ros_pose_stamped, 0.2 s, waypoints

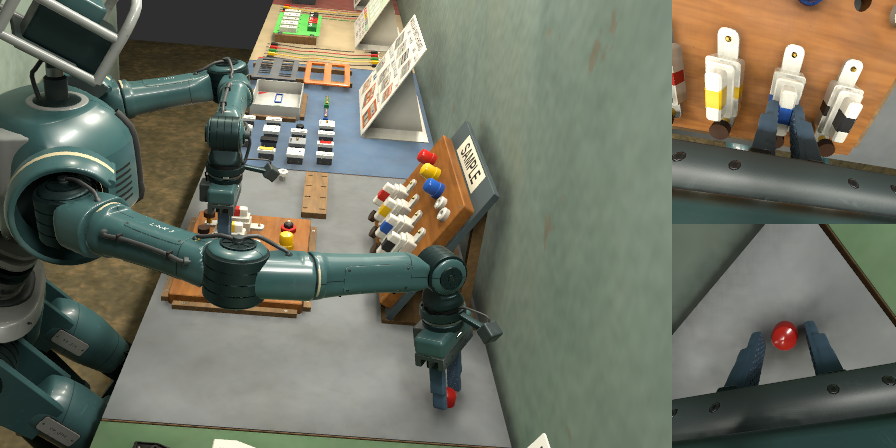R 604 -470 820, 15 -15 -98, -71 -70 0, 44. L 311 -39 874, 1 -1 -100, -27 -96 1, 14. Base. Camera 141 -1335 1595, 25 85 -46, 97 -24 8
right_pose: {position: {x: 0.6040, y: -0.4703, z: 0.8196}, orientation: {x: 0.917, y: -0.385, z: 0.097, w: 0.042}}
right_gripper: {position: 0.0436}
left_pose: {position: {x: 0.3114, y: -0.0389, z: 0.8739}, orientation: {x: 0.991, y: -0.136, z: 0.004, w: 0.004}}
left_gripper: {position: 0.0138}
base: {forward: 0.0000, left: 0.0000, turn_left: 0.000}

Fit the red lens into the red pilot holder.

right_pose: {position: {x: 0.6043, y: -0.4703, z: 0.8203}, orientation: {x: 0.919, y: -0.382, z: 0.094, w: 0.040}}
left_pose: {position: {x: 0.3113, y: -0.0390, z: 0.8694}, orientation: {x: 0.991, y: -0.137, z: 0.002, w: 0.002}}
left_gripper: {position: 0.0000}
base: {forward: 0.0001, left: -0.0004, turn_left: 0.001}
